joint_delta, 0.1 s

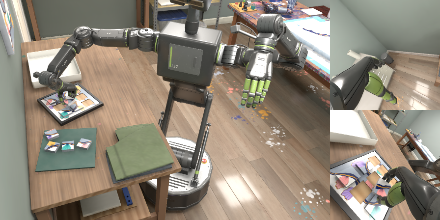R joints 87 78 -105 75 -81 109 8, 301 -558 870, 1 -1 -100, -98 20 -1, 48, tips 15 15 124, 24 79 126, 6 79 125, -10 43 58, -21 41 52. L joints 129 49 -84 81 90 -98 31, 498 297 1295, 0 0 -100, -100 0 0, 96, tips 15 12 123, 21 -106 124, 4 -106 125, -13 -107 122, -28 -104 102. Torso joints 403. Base. Camera 1339 241 1871, -74 -19 -65, -30 95 6

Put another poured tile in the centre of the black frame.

R486539505484537488546485t501509499i500496499m500496499r500500499l500500500 L500499500499500500500500 B500500500
